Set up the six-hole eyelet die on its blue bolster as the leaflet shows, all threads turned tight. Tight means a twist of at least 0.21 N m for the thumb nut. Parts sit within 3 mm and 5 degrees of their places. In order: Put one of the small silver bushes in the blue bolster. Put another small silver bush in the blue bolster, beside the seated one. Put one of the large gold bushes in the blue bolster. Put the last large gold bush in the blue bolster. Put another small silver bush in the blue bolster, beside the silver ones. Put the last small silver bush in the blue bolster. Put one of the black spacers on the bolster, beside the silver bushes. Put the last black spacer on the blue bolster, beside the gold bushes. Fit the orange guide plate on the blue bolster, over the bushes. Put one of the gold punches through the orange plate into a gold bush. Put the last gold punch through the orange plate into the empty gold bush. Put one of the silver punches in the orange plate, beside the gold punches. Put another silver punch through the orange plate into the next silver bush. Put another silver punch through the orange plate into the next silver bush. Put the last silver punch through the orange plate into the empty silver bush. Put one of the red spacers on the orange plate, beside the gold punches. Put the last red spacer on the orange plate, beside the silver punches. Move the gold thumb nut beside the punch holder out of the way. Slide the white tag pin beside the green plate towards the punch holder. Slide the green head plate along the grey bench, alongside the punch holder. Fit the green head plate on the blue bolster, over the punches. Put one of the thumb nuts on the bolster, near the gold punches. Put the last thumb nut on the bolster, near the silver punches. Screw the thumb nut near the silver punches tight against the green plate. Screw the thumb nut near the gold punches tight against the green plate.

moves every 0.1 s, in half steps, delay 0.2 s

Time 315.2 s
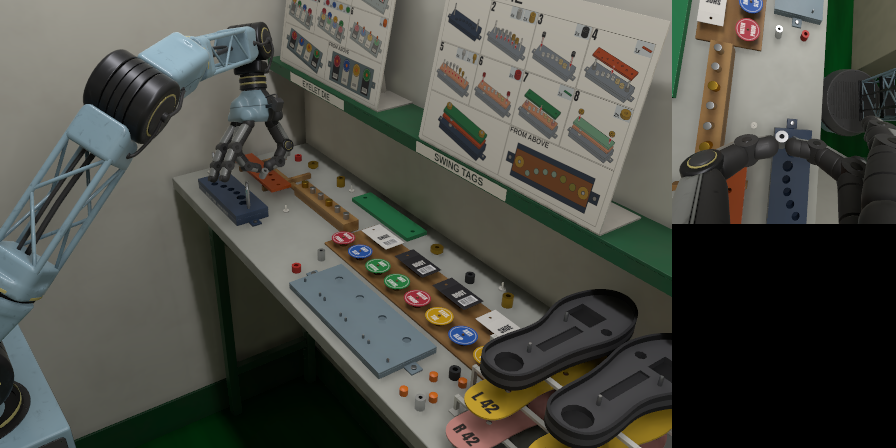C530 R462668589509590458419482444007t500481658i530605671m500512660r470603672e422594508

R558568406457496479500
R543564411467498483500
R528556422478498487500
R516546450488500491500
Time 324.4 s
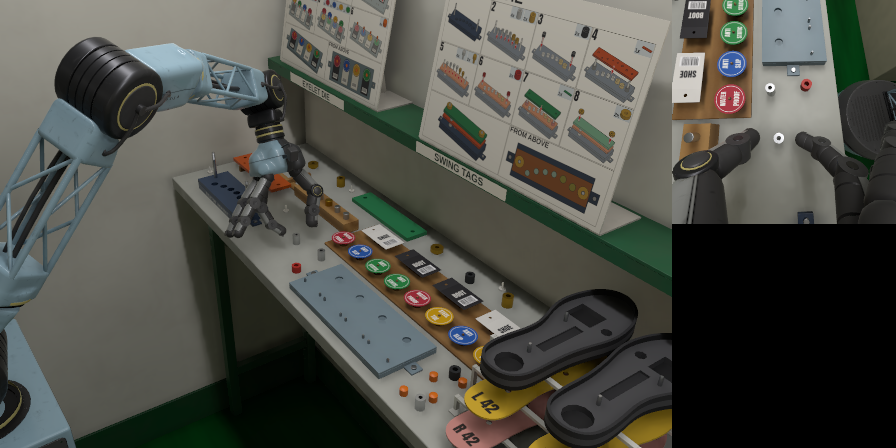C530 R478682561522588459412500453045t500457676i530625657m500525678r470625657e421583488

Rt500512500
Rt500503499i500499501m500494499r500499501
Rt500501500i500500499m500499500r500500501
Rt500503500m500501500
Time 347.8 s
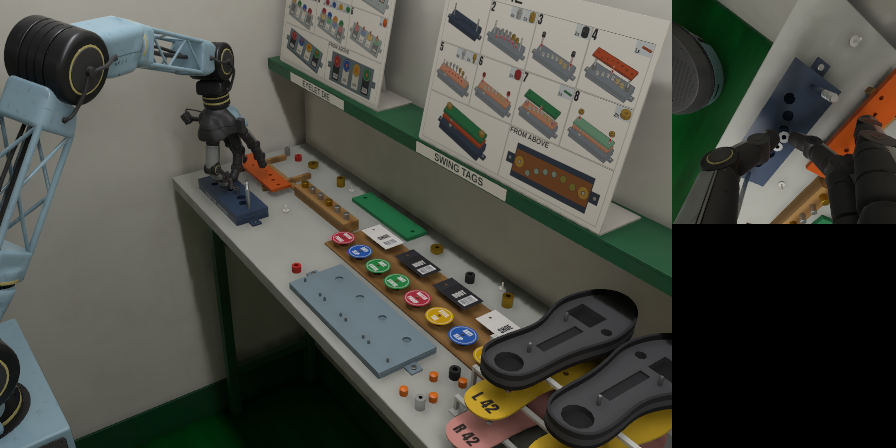C530 R438680611506600501545497589010t500482676i530602674m500515678r470597676e397578506

R500502502
hold
R500504500
R498504498
hold
R500502500502502502500
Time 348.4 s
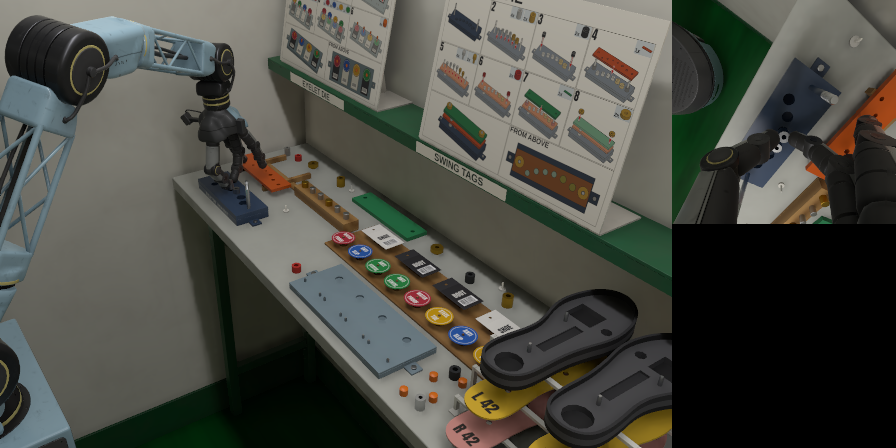C530 R438681611506600501545497589010t500482676i530602674m500515678r470597676e397578506

R502500500505502507500
R505502497507500514500
R507502495510500520500
R511502494511500525500
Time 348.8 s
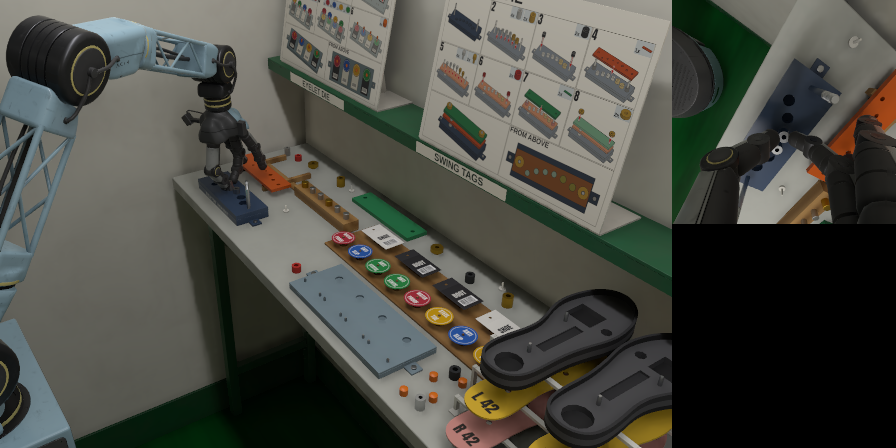C530 R438681611503600503546496589010t500482676i530602674m500515678r470597676e397578506

R511502496513500525500
R507502497509500516500
hold
hold
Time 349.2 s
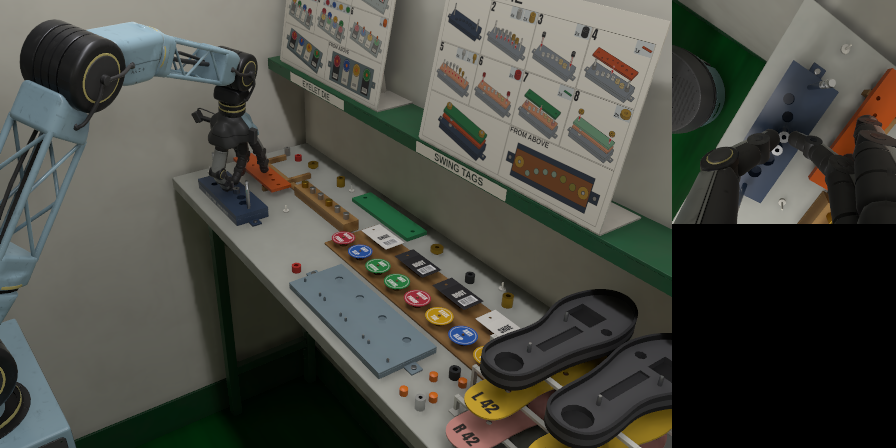C530 R439682611489599509546497589010t500482676i530602674m500515678r470597676e404579502

hold
hold
hold
Rt500505498i500504497m500493497r500499500
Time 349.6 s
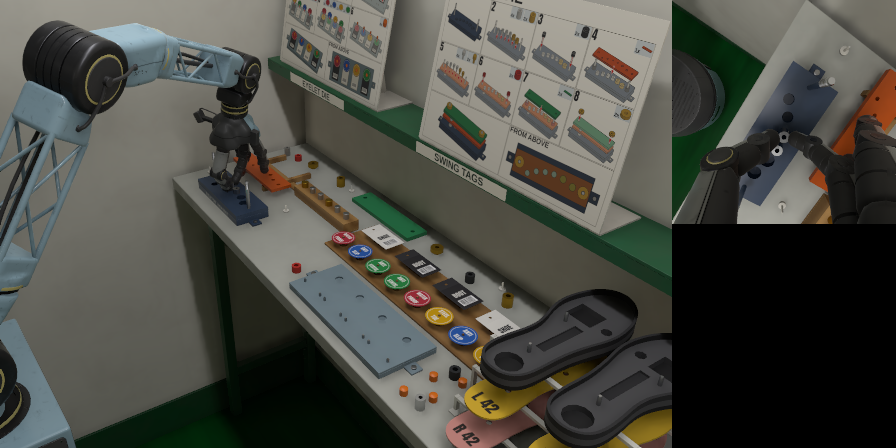C530 R439682611486598511546497589010t500482676i530602674m500515678r470597676e405580501

Rt500502499i500502499m500497499r500499500
Rt500499500i500501500m500501500r500501500
Rr500501500
Rt500499500
Rt500499500i500499500m500501500
Rt500497500i500504498m500503500r500505497
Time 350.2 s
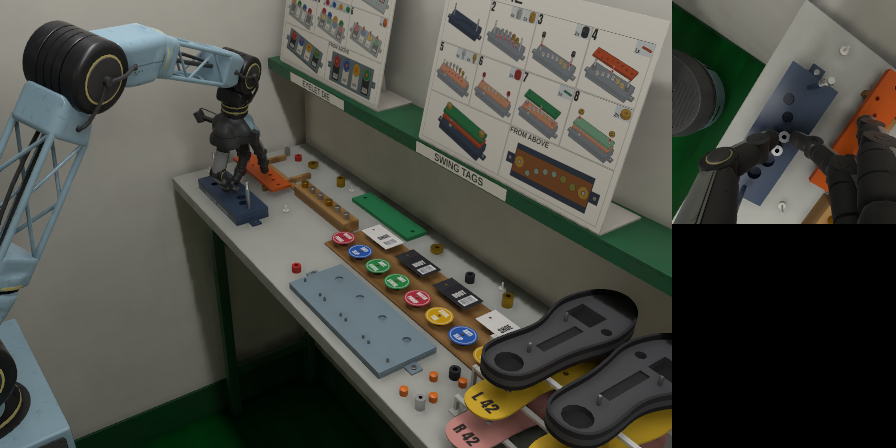C530 R439682610486598511546497589013t500481676i530602674m500517679r470597676e405580501

Rt500494499i500510493m500506499r500512493
Rt500495499i500515490m500504499r500516490
Rt500497500i500512491r500516489
Ri500512491r500515489
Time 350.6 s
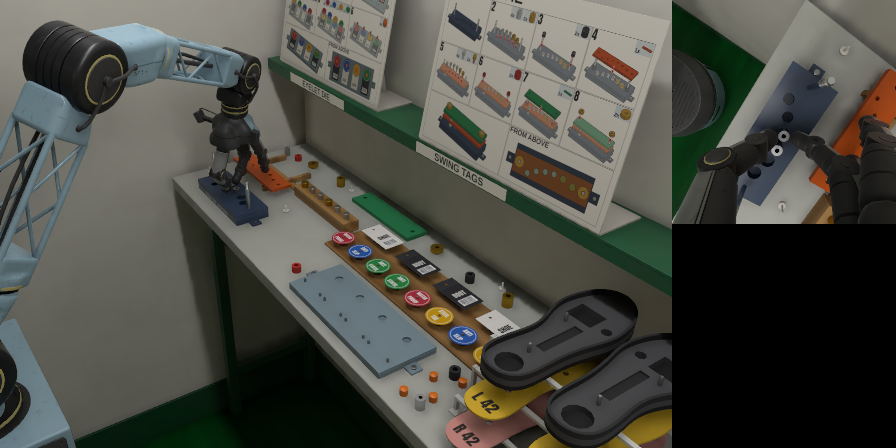C530 R439682610486598511546497589018t500478676i530606672m500520679r470601673e405580501

R500498500i500506495r500512491
R500496500i500509492r500508494
Ri500505496r500504497
Ri500504496
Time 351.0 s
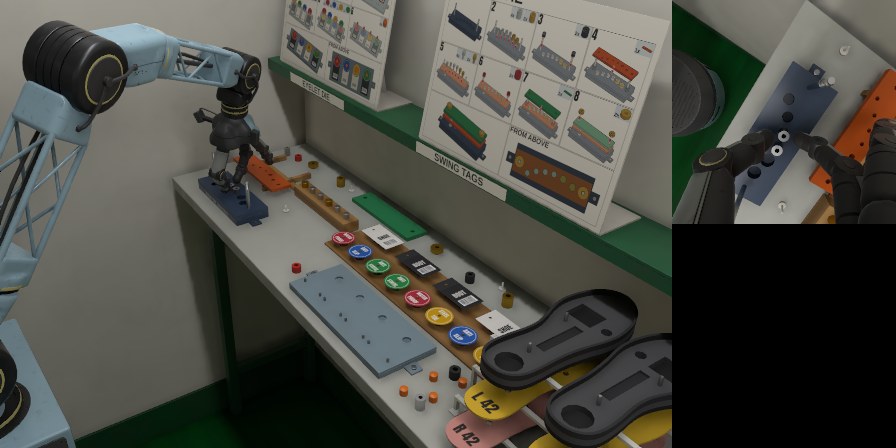C530 R439682611486598511546497589024t500475676i530619662m500522678r470621660e405580501

hold
hold
Rr500501499
Re516504491
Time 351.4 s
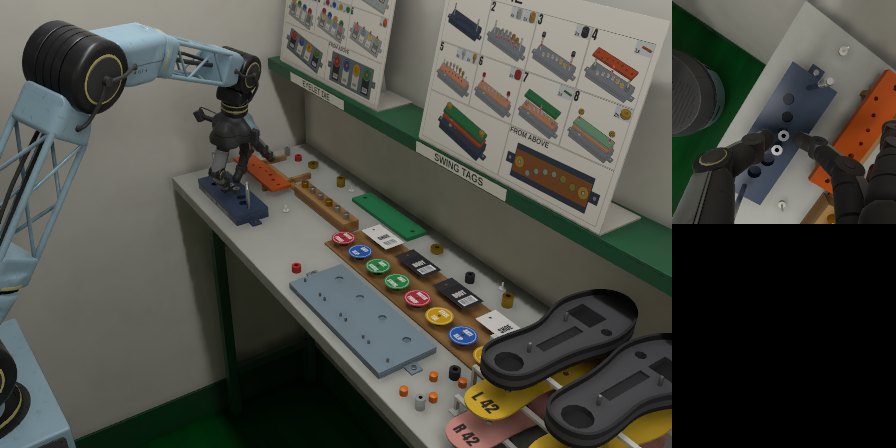C530 R439681611486598511546497589024t500475676i530623658m500522678r470624658e405580501

Re527508487
Re530508486
R500500500r500502498e525508487
Re525508487
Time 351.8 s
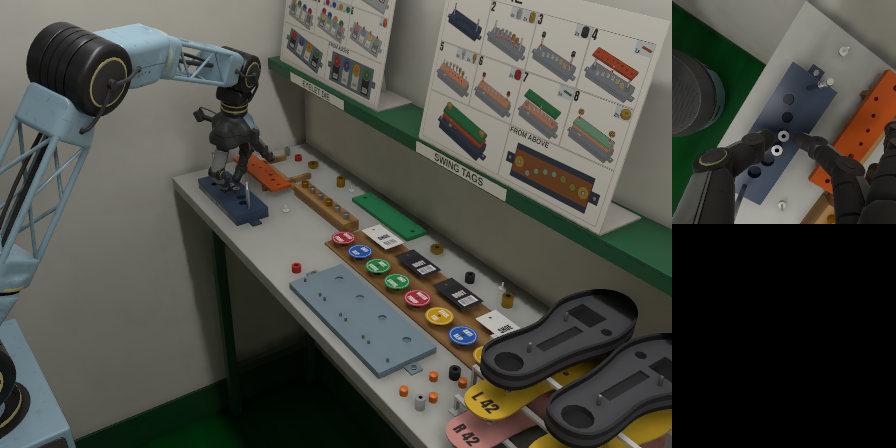C530 R439681610486598511546497589024t500475676i530625657m500522678r470623658e407580500

Re527510487
R500494500t500498500m500503500
R502480500e512502490
R510464502502508502500m500502500e506500493
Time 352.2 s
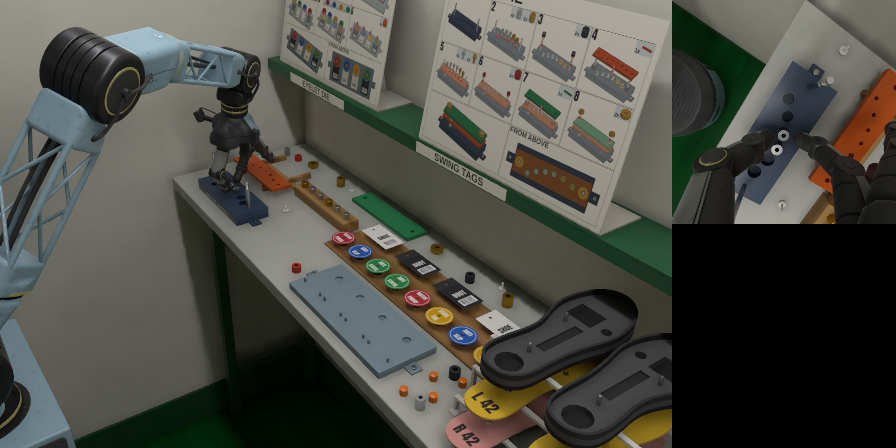C530 R439681611486598511546497589024t500475676i530625657m500522678r470623659e413582498

R533462509503524507500
R551470519506540509500
R559488529508554512500
R559504533512560513500
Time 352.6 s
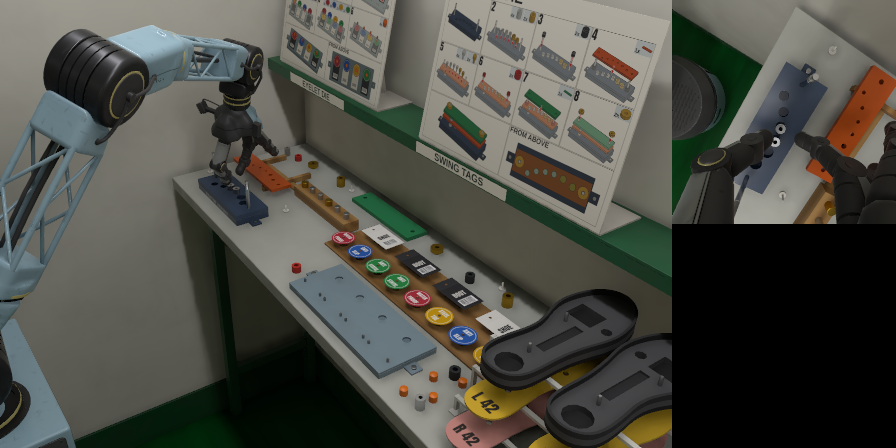C530 R442676611485598513552497585028t500474676i530625657m500524678r470623659e414582496

R556514534516564512500
R551518531516564510500
R545516528519564508500
R543518527519564506500
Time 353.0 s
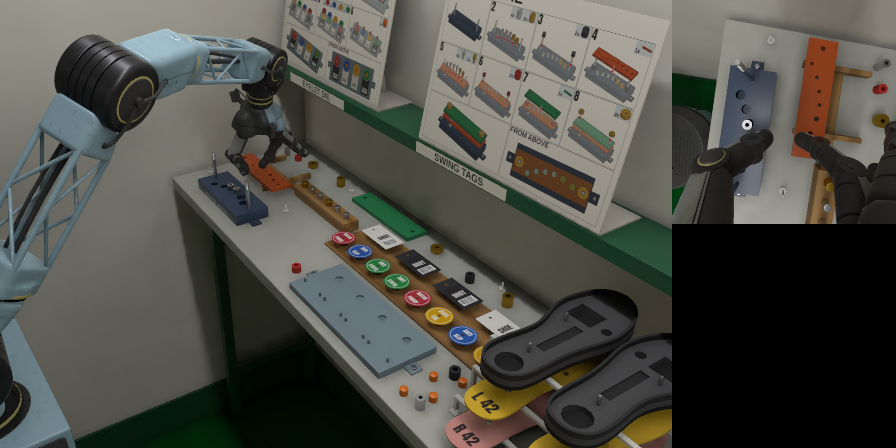C530 R454675618485595526582497557028t500473676i530625657m500524678r470623659e417585497

R544514524520564502500
R543514521520564500500
R543512517521564498500
R545510511519562496500
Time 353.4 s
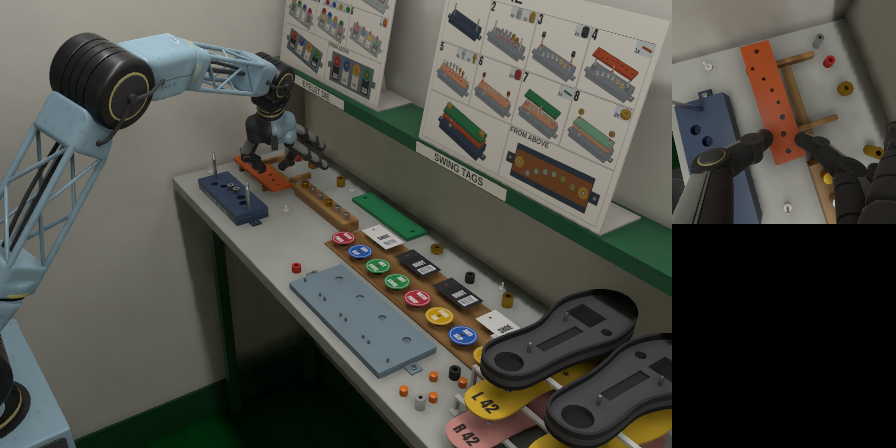C530 R463679624495591542599498515028t500473676i530625657m500524678r470623659e415583497

R541510509517558495500
R539508508516554493500
R540508504512552492500e452492533
R538506504510548492500e456498534
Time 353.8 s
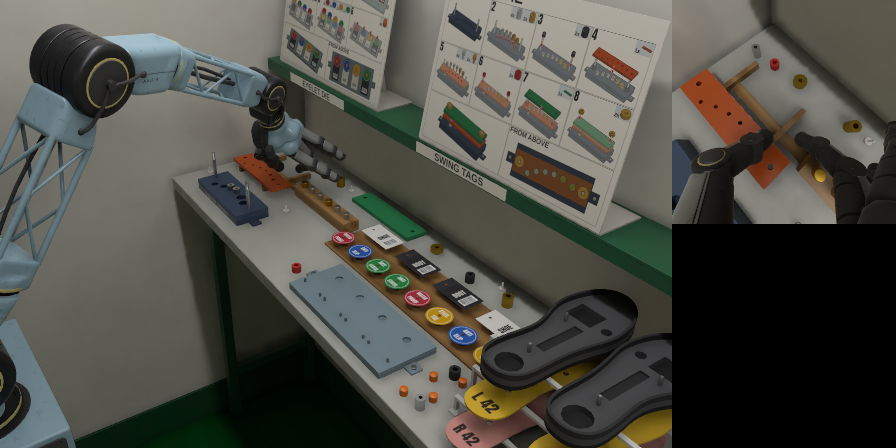C530 R472681627514586550597498477028t500473676i530625657m500524678r470623659e407580500

R539504500510548492500e457502538
R541504500508546491500e456506546
R543504501506546491500e458512553
R549504500506546491500e463520558
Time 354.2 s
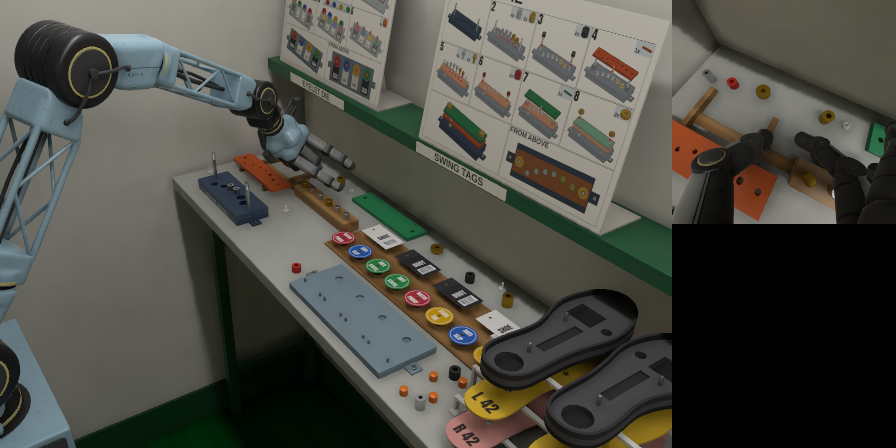C530 R482682628536580547580498441028t500473676i530625657m500524678r470623659e399580507

R554504497504546493500e468528563
R558500496501542494500e482530558
R550502494499530496500
R538502494498516498500
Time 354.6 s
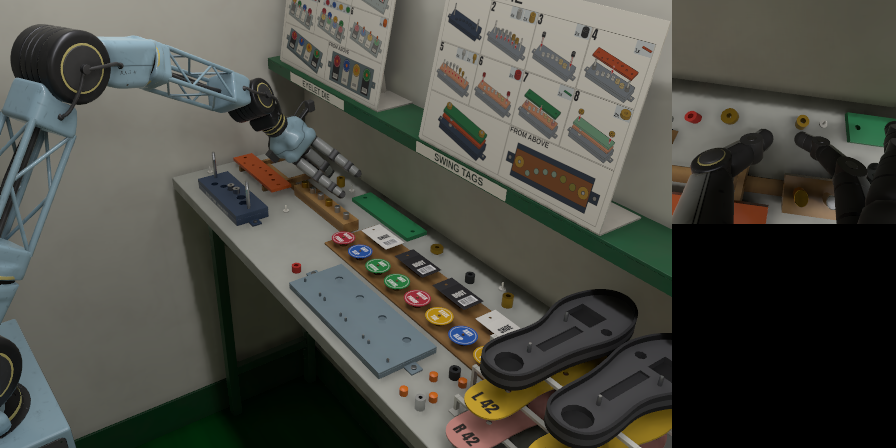C530 R492683627553577536558499418028t500473676i530625657m500524678r470623659e393583517

R519500496
R506498499500502500500
hold
hold
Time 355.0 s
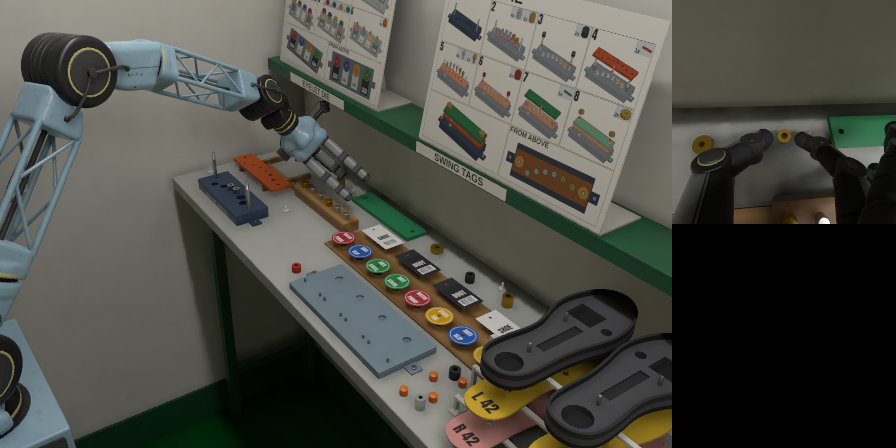C530 R500683626558576528545498411028t500473676i530625657m500524678r470623659e394587523

hold
R506502501
R511506504
R509512504
R504516503
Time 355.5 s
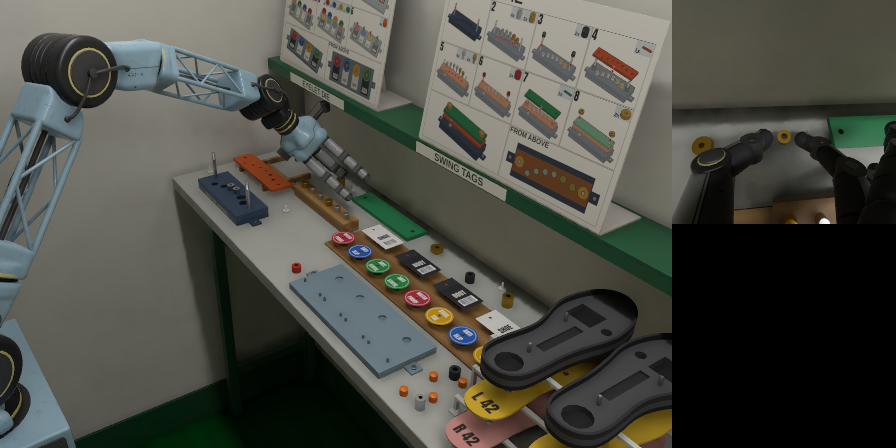C530 R501683626558576528545498411028t500473676i530625657m500524678r470623659e394588523

R500514500
R500514500
R500510500
hold
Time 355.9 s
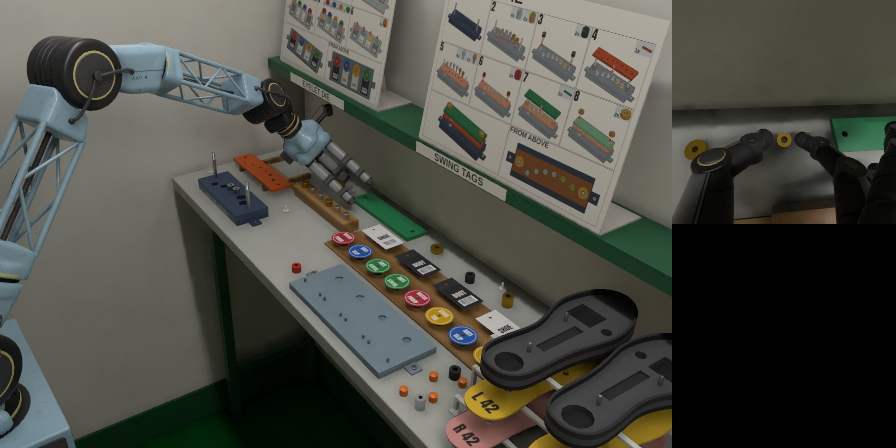C530 R502686627558577527545498411028t500473676i530625657m500524678r470623659e395589524

hold
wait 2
Rt500504500m500497500r500502498
Rt500506500m500495500
hold
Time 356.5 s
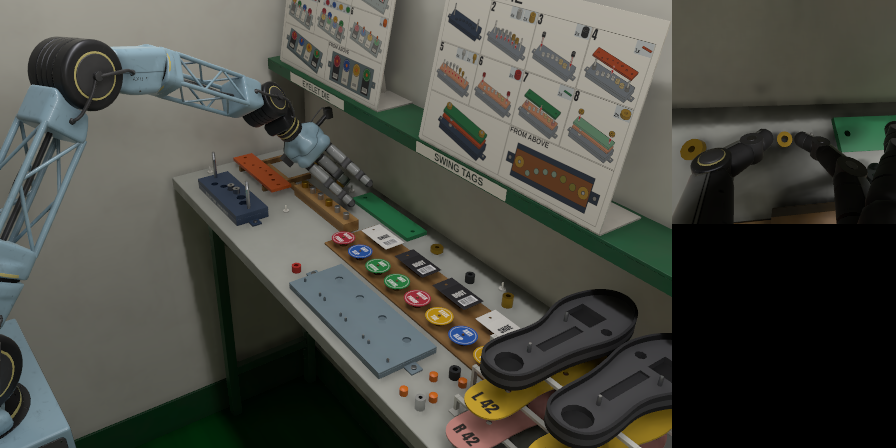C530 R502688627558576527545498411028t500473676i530625657m500524678r470623659e395589525

Rt500506500m500495500
Rt500506500m500495500
Rt500502499m500498499
Rt500504498i500495504m500493497r500500499
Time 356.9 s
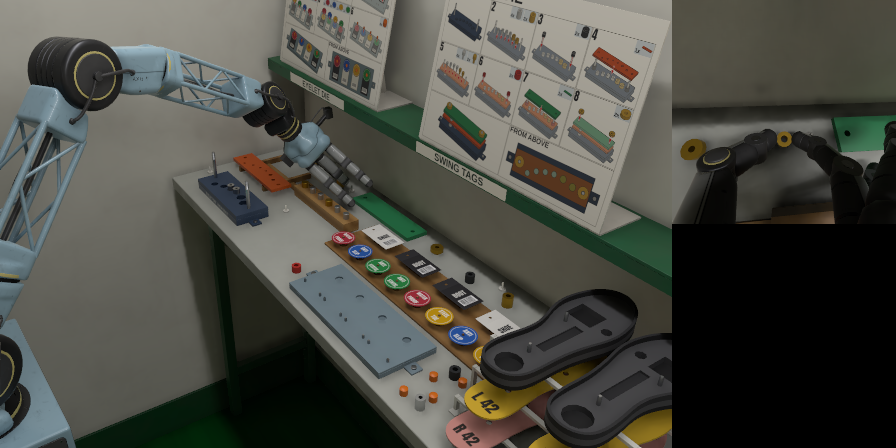C530 R502688627558576527545498411018t500479676i530625657m500520678r470622660e395589525

Rt500505497i500493506m500490496r500495504
Ri500493506m500491497r500492506
Rt500506498i500492506m500490497r500493505
Ri500492506r500496503
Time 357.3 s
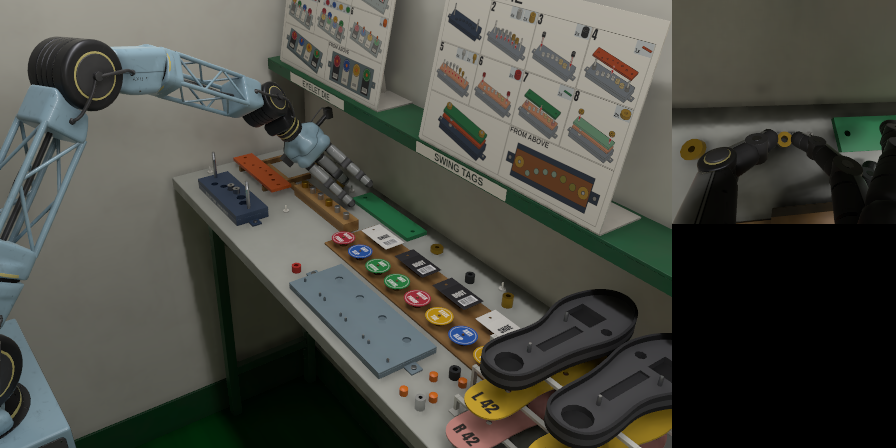C530 R502688627558576527545498411016t500480676i530620661m500519678r470616664e395589525

Ri500492506r500499501
Ri500492505m500491497
Ri500492505
Ri500492505
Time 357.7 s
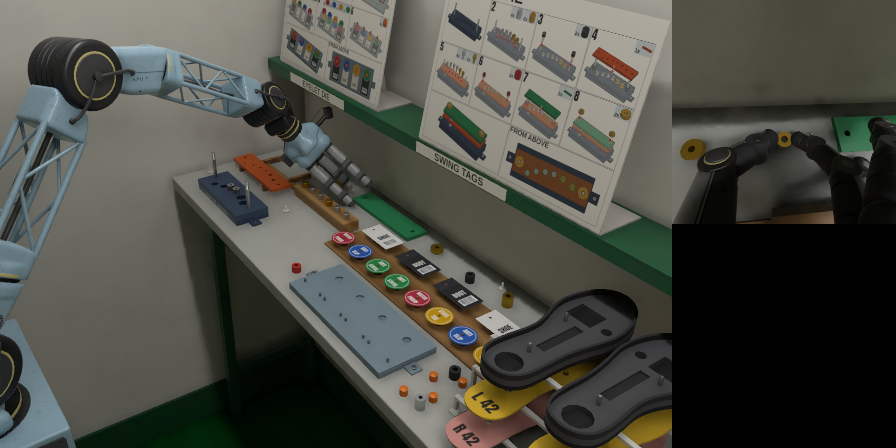C530 R502688627558576527545498411016t500480676i530611668m500519678r470608670e395589525

Ri500492505r500499500
R500496500i500492504
R500494500
R500490498r500495503
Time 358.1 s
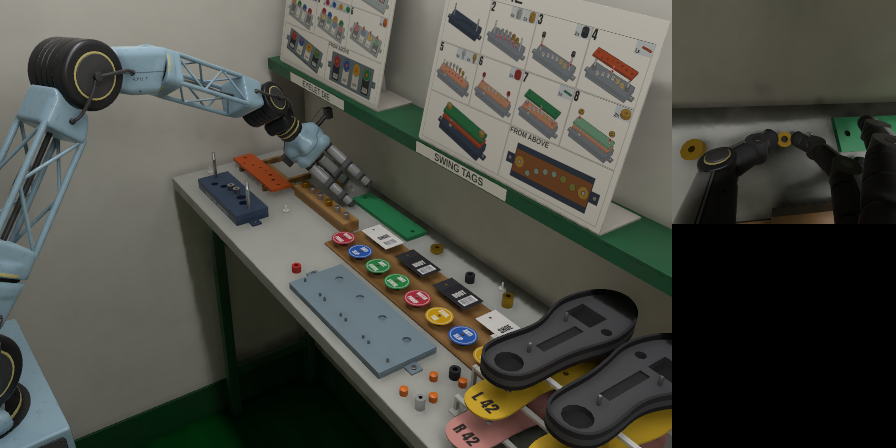C530 R502688627558576527545498411016t500480676i530601673m500519678r470607671e395589525

R495486497t500504499i500498501m500493498r500494503
R487480495500500498500t500502500i500502499m500498500r500496502
R470472488501494496500i500507496r500501499
R448466477501482496500i500510495r500505497
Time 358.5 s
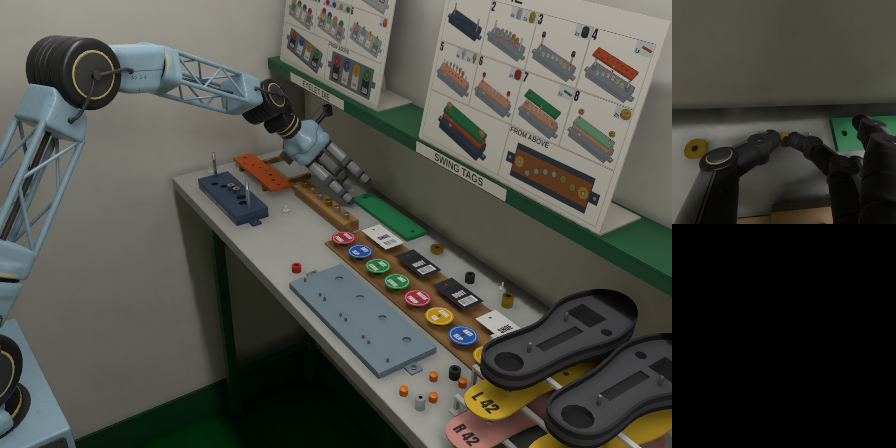C530 R502686626558576527545498411008t500483675i530597675m500514676r470604672e394589524

R437466468500470500500t500501500i500509495m500499500r500506496
R439468469499462504500t500502499i500506497m500498499
R447474471497458505500t500501501i500519486m500500501r500519486e511458417
R453476472495458505500t500503501m500498501e514466423
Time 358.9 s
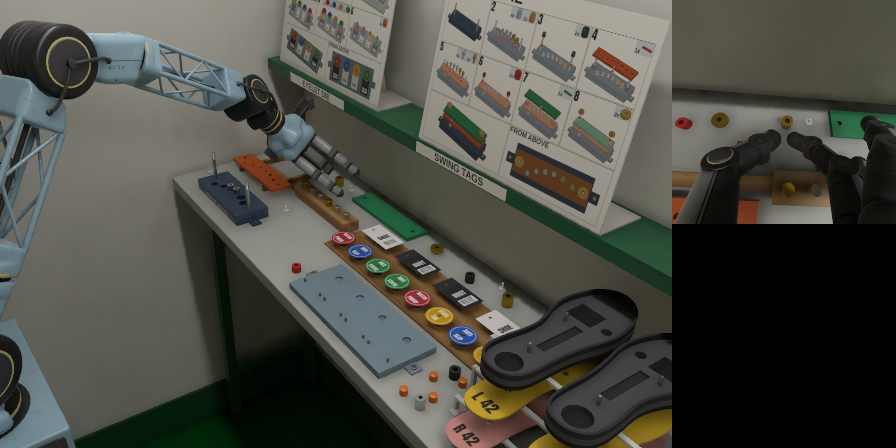C530 R491679622555575536558497418007t500484675i530606670m500514677r470607670e389581515

R454478474494458507500e521474427
R461482473494458507500t500504501m500497501e529480430
R459484473492456507500t500505500m500496500e527486438
R467488481493466505500m500496500e519490457
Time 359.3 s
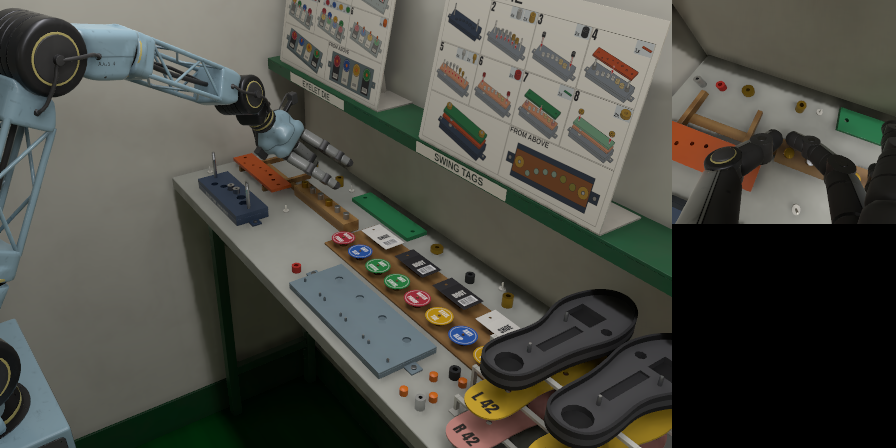C530 R481674617541578547578496438003t500487676i530623658m500512678r470624658e391573500

R484494490t500502499m500498499e512498480
Rt500505498i500497503m500493497r500496503e507500495
Rt500504499i500493506m500495498r500493506
Rr500493506
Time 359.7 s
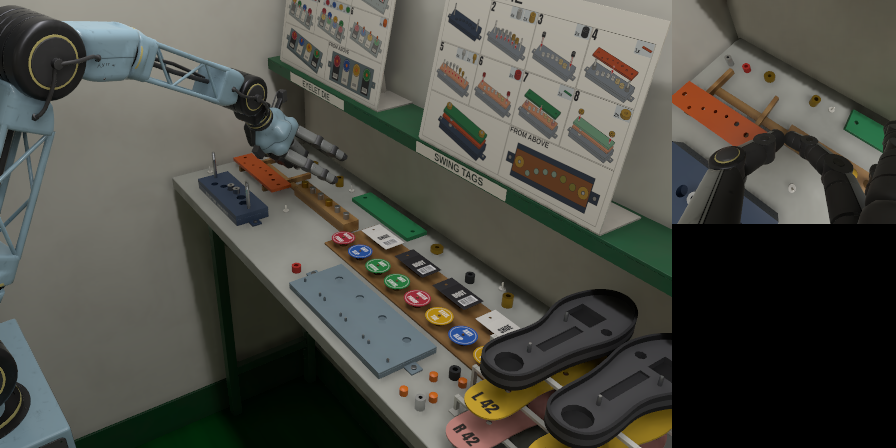C530 R475672614530580551589496454000t500489676i530624657m500510678r470624657e394571491

R500500500500500500500t500503499i500494505r500493505
Ri500494504r500493505
Rm500495498r500494504
Ri500496503
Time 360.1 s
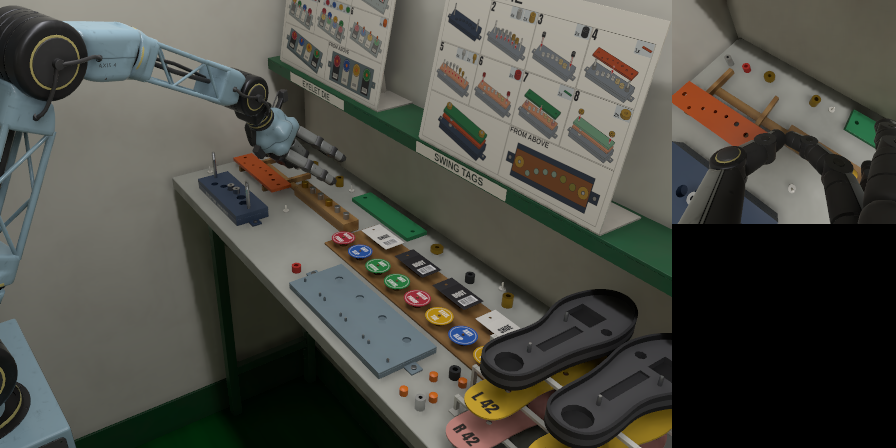C530 R475672614530580551589496454000t500490676i530617663m500510678r470616664e394571491

Ri500497502
Rt500501499i500498501m500497499
R506502501t500495499i500504497m500503499r500504497
R517512508502500498500t500486500i500511492m500511500r500510492
R537534518t500484500i500512491m500515500r500512491
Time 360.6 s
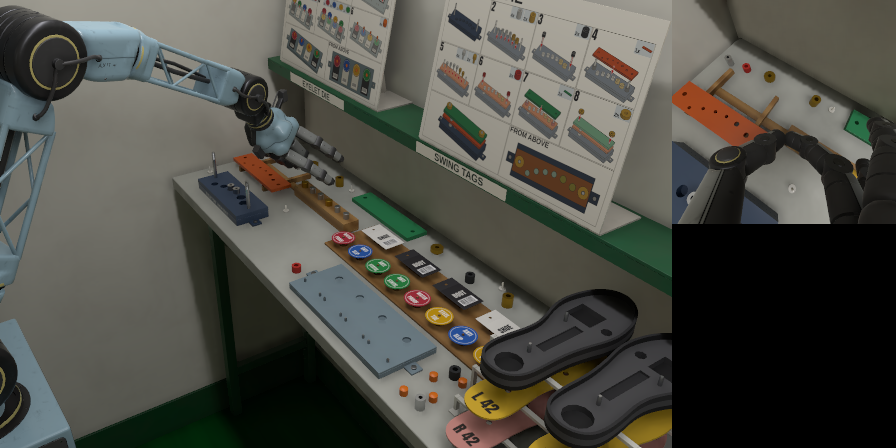C530 R475672614530580551589496454000t500490676i530611667m500510678r470611667e394571491

R548548526502508498500i500509493
R550542527502524498500m500506500r500505496e512526551
R540526525505536497500e488520559
R536514522505542495500e472518564
